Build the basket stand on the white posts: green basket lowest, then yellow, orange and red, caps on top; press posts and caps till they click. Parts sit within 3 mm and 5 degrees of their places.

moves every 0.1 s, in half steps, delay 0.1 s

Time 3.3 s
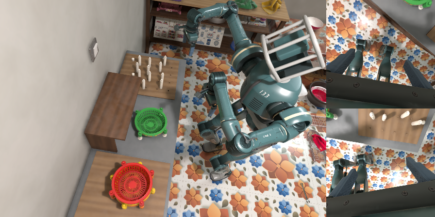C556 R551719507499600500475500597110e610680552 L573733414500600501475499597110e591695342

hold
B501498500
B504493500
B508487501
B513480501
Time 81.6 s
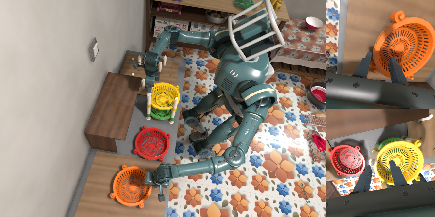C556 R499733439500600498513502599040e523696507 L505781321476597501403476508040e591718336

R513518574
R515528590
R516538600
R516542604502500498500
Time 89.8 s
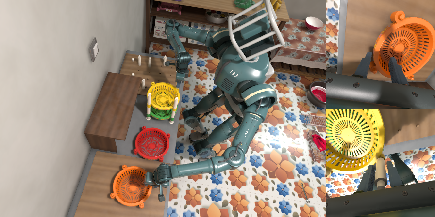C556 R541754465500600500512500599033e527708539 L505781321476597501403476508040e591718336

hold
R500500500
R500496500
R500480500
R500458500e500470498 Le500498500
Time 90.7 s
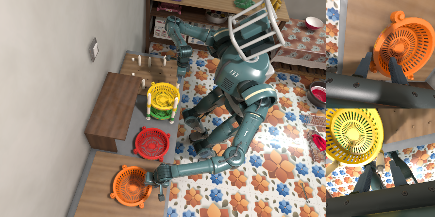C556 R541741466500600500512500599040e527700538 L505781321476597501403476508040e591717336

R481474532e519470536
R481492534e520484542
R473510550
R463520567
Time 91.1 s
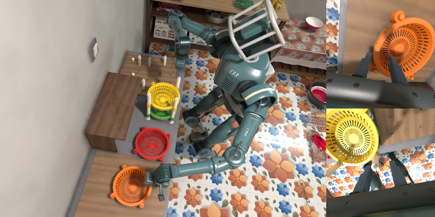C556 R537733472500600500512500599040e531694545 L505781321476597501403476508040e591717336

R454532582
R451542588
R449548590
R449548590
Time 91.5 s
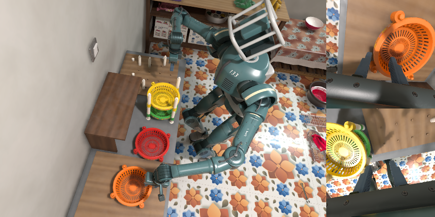C556 R528740488500600500512500599040e539700560 L505781321476597501403476508040e591717336

R449546590
R451546590
R449546592
R449546590
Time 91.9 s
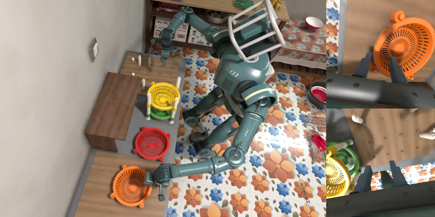C556 R518749507500600500512500599040e551705573 L505781321476597501403476508040e591717336

R449548592
R449548590
R449546590
R449546592500502500500
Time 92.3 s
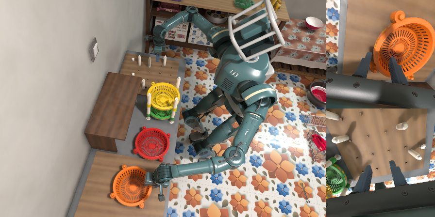C556 R507759526500600500512500599040e560707578 L505781321476597501403476508040e591717336

R452544584
R457542576
R469536553
R483530529
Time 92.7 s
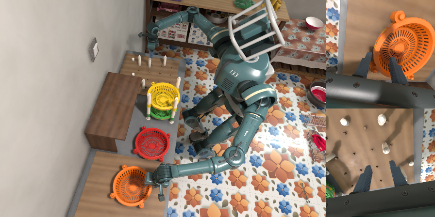C556 R497769544500600500513500599040e562709580 L505781321476597501403476508040e591717336

R493520511
hold
hold
hold
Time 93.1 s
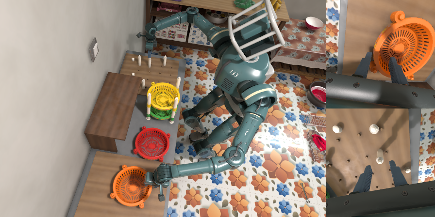C556 R495773548500600500513500599040e562710580 L505781321476597501403476508040e591717336

hold
R500516498
R500536498
R500556498
R500568500
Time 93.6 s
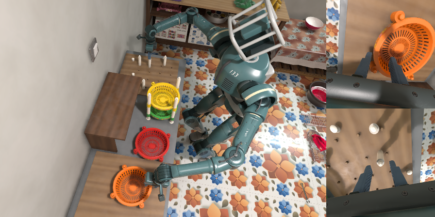C556 R495778547500600500513500599040e561710579 L505781321476597501403476508040e591717336

R502570500e489508493
R502564498
R498548498
R500536500
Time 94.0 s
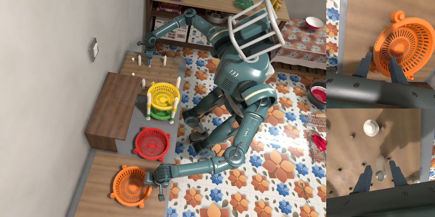C556 R495791547500600500513500599040e559713578 L505781321476597501403476508040e591717336

R500518500
hold
hold
R500498500500500500460
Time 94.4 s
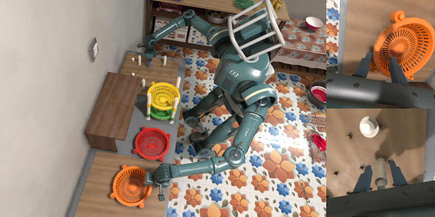C556 R495795547500600500513500599040e558714577 L505781321476597501403476508040e591717336

hold
hold
hold
hold
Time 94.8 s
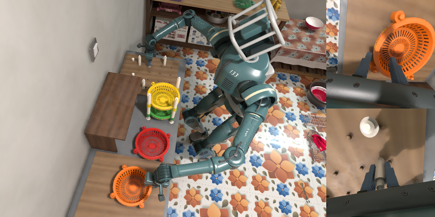C556 R495795547500600500513500599019e558714577 L505781321476597501403476508040e591717336

hold
R500498500
R500482498
R501460490
R503442466
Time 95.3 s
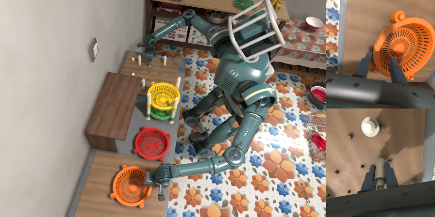C556 R495792547500600500513500599019e559714577 L505781321476597501403476508040e591717336

R506434442
R508434420
R509438408
R509440402
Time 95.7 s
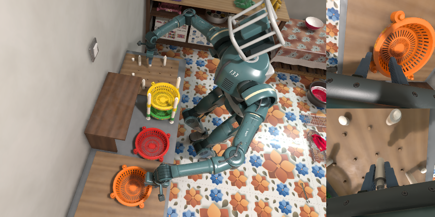C556 R496779534500600500513500599019e557712577 L505781321476597501403476508040e591717336

R511444405
R511442405e459488468
R509442404
R509440402
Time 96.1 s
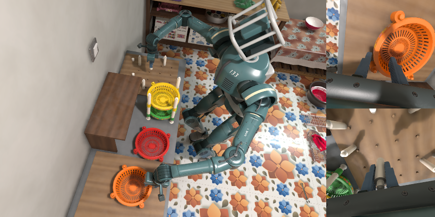C556 R498767514500600500513500599019e550711571 L505781321476597501403476508040e591717336

R509442404500500500500
R509442404
R511444405
R511442405e452474431 Le500502500
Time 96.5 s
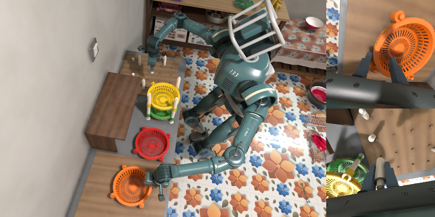C556 R500755494500600500513500599019e539708560 L505781321476597501403476508040e591717336

R509442406e457468428
R508450418
R507462432
R504482456
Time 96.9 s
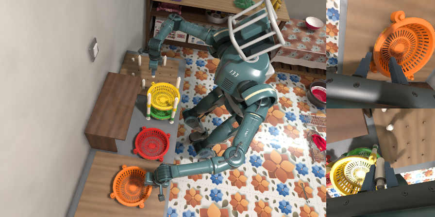C556 R503744476500600500513500599019e530703545 L505781321476597501403476508040e591717336

R502502474
R501508490
hold
hold
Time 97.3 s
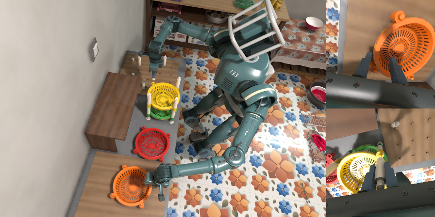C556 R503743471500600500513500599019e528702540 L505781321476597501403476508040e591717336

R500518500
R498534498
R498538498
R500528500
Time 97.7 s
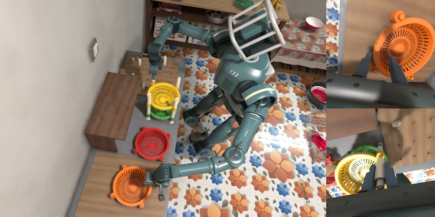C556 R503747470500600500513500599019e528704540 L505781321476597501403476508040e591717336

R502526500
R500526500
R500530500
R500530500
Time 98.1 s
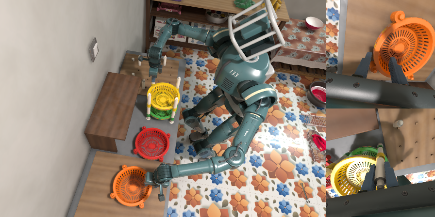C556 R503753470500600500513500599019e528706540 L505781321476597501403476508040e591717336

R500534500
R500544500
R500544500
hold
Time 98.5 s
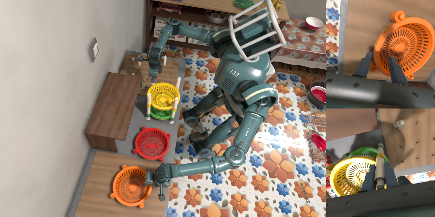C556 R503753471500600499513501599019e528707541 L505780321476597501403476508040e591717336

hold
hold
R500524500 L494518499
R500506500502500500521 L494534499
R500502500 L494548499502500500500
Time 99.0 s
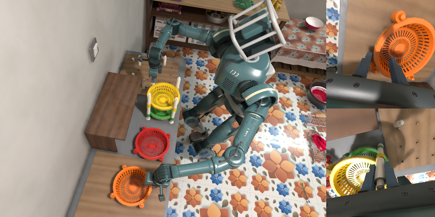C556 R503753471500600499513501599019e528707540 L505783321476597501403476508040e591718336

L496548498502500500500
L498540498
R500498500 L500530502500500500460
R500480500 L500516500
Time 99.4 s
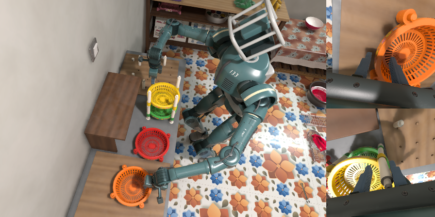C556 R503753470500600500513500599039e528707540 L504792321476597502403476508040e589722338

R500458500e500474498 Le498504502
R500432500 L500502500
R500420500
R500428498
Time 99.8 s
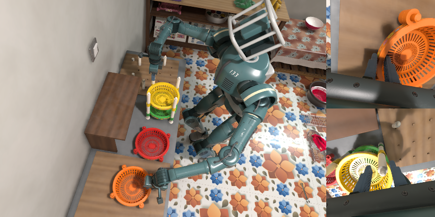C556 R503743470500600500513500599040e528703540 L504793321476597502403475508016e589723339

R500448500
R500474500
hold
hold
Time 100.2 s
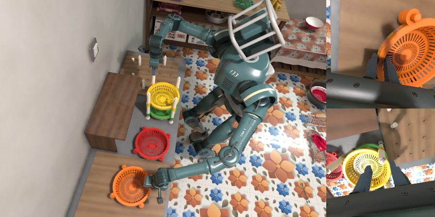C556 R503734470500600500513500599040e528698539 L504793321476597502403475508015e589723339

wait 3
R498502500
hold
R500502500
hold
hold
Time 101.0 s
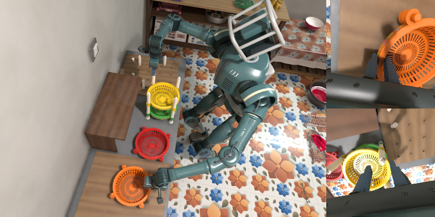C556 R503734470500600500513500599040e528698538 L504793321476597502403475508015e589723339

R492500519 L502482502
R486502545 L501458506
R477510574 L503426514
R471520592 L505408527
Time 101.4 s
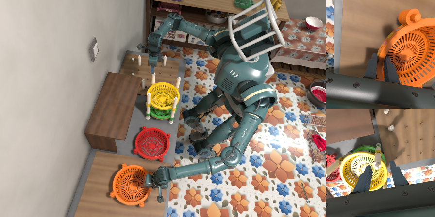C556 R501735476500600500513500599040e529699542 L504788322476597502403476508015e590721338

R466532603e536514568 L507396533
R466544605e538514564 L508394539
R466550601 L508396539500498500500
R466554599 L508394537e511454491
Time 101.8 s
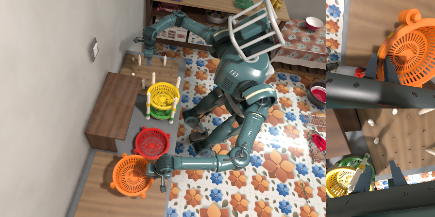C556 R494742497500600500513500599040e536702555 L506766329476597502403476508015e594713334

R466552599500498500500 L507398537502498500500
R468554599 L508406537
R468554599 L507430535
R466554601 L507452533
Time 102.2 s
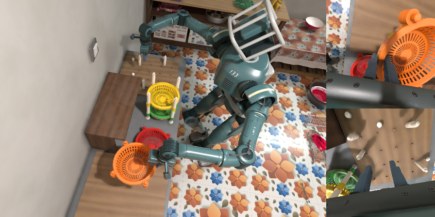C556 R487753518500600500512500599040e543706565 L508746337475597502403475507015e596705332

R466554601 L508466537500498500500
R467552597e515508513 L510466545
R469552595e509504509 L514462564
R472548586 L518462582500498500500
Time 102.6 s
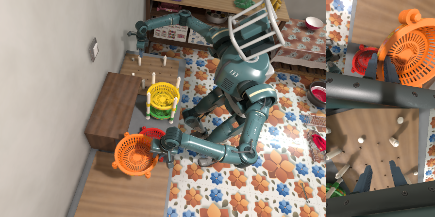C556 R480764539500600500512500599040e548709570 L510738345476597502403475506015e596701332

R480542562 L521466598
R489534533 L522470603500496500500
R495522512 L524474607
R498508504 L524474607500496500500
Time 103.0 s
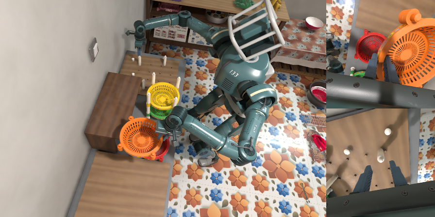C556 R476773551500600500512500599040e549711570 L514731366476597501403476503015e594698334

L524474607
L524474607502498500500e465474527
L524472607502496500500
L524474607
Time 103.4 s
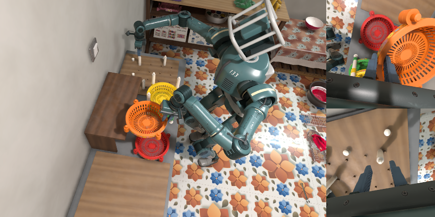C556 R476773551499600500512500599040e548711570 L519726388475597501403475501015e588694338

L524474603500496502500
L523476599
L518484580
L514492564502498500500
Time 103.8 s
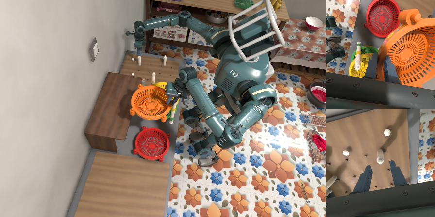C556 R476773551499600500512500599040e548711570 L525721409475597500403475499015e578689347

L513496557
L514498566500498500500
R500500500 L516500582
L521500598500498502500
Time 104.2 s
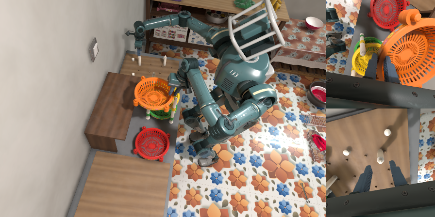C556 R476773551499600500512500599040e548711570 L527720423475597499403475498015e572686355

L524500605502496502500
L524500605
L520500588500498500500
L516504568500498500500
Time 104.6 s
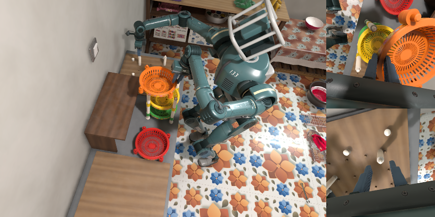C556 R476773551499600500512500599040e548711570 L532720444475597499403475496015e564682370

L508514539
L504524517
L502520504
hold
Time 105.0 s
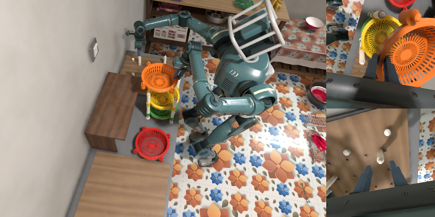C556 R476773551499600500512500599040e548711570 L534723451475597499403475495015e561682378

hold
hold
L512510499
L526522500500502500500
L534532501e501506492
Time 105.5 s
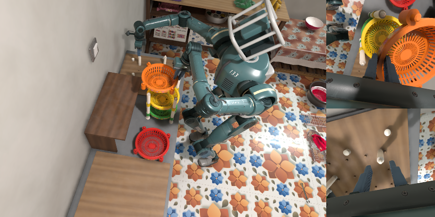C556 R476773551499600500512500599040e548711570 L535724451475597499403475495015e560682378

L532532501502502498500
L524532500
L512530501
L504528500
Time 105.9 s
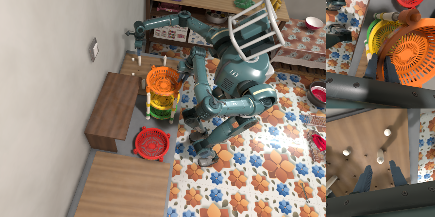C556 R476773551499600500512500599040e548711570 L541731452476597500403476496015e560684376

L502528500
L500526500
L500522500
L500514500
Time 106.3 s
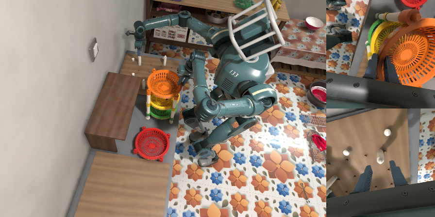C556 R476773551499600500512500599040e548711570 L542737452476597500403476496015e560687376

hold
hold
R500518500 L500504500
R500536500 L500500500500500498524
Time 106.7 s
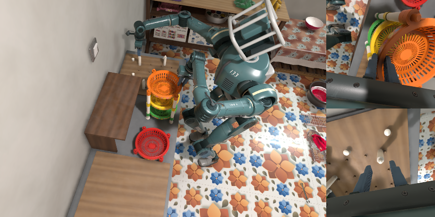C556 R476773551499600500512500599040e548711570 L542738452475597500403475496015e560688376

R500556500500500498500
R498566500
R500570500
R500564500 L500496500
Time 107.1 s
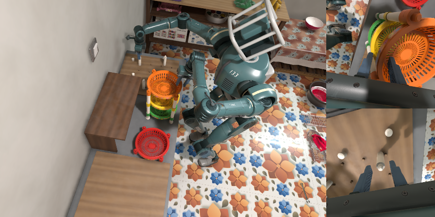C556 R476783551500600500512500599040e547715568 L542738452476597501403476496039e560688376

R500550500 L500480498
R500534500500500500460 L499462494
R500518498 L496454478
R500506500 L496456459498502500500
